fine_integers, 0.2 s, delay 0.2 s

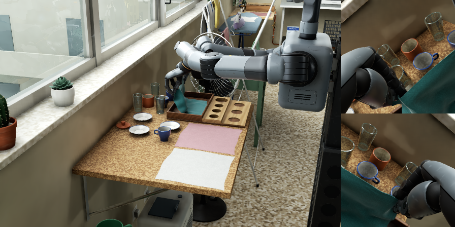R 624 -344 120, -1 7 -100, 100 6 -1, 0, tips 13 46 123, 24 49 125, 6 55 125, -13 48 121. L 622 -184 123, 0 -7 -100, -100 5 0, 0, tips 7 -48 120, 23 -38 120, 6 -57 128, -13 -47 121. Base. Camera 91 1618 794, 27 -88 -39, -96 -29 0
62420,-34402,11984,-21146,-22431,-705,0,1258,4557,12303,2367,4937,12459,560,5500,12527,-1262,4765,12108,62171,-18363,12289,21265,-22470,741,0,673,-4772,12045,2274,-3810,11993,560,-5722,12781,-1259,-4736,12132,0,0,0

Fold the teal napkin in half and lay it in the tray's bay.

60348,-34418,10312,-21129,-22439,-697,0,2183,7823,10580,2191,3018,11531,560,4127,11895,-1309,4784,12097,60084,-18350,10595,21274,-22456,722,0,2071,-7461,10646,2169,-2866,11464,560,-3926,11932,-1220,-4814,12134,0,-1,-2
